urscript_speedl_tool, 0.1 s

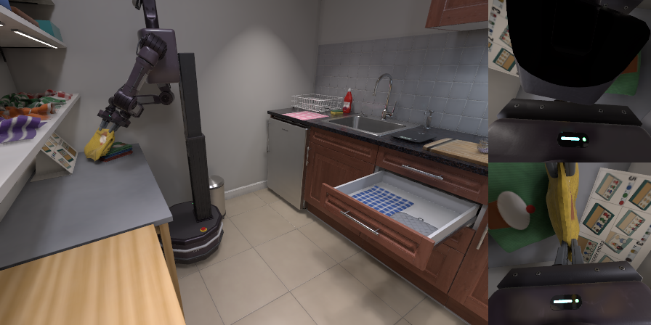R -970 394 1546, -42 81 -42, -42 -58 -70, 7. L -871 392 1486, -68 71 -17, 42 58 70, 6. Base. Camera 1356, -1 39 92, 100 2 0

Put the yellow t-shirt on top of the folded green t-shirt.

speedl(in_tool([0.002, -0.065, 0.013, 0.21, 0.00, -0.04]), a=5) # right
rq_move(245) # right
speedl(in_tool([-0.005, 0.060, 0.010, -0.18, -0.01, -0.11]), a=5) # left
rq_move(245) # left
set_base([0.000, 0.000, 0.00])
